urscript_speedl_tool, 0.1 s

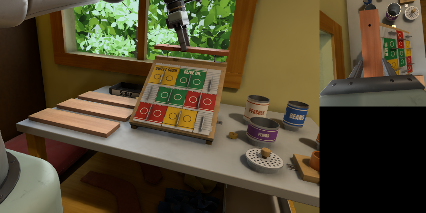R 101 63 838, 34 94 -5, -31 6 -95, 55. Base. Camera 326, 2 34 94, 100 -6 0

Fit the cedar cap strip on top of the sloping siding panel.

speedl(in_tool([-0.004, 0.003, 0.024, 0.00, 0.00, 0.00]), a=5)
rq_move(151)
set_base([0.000, 0.000, 0.00])
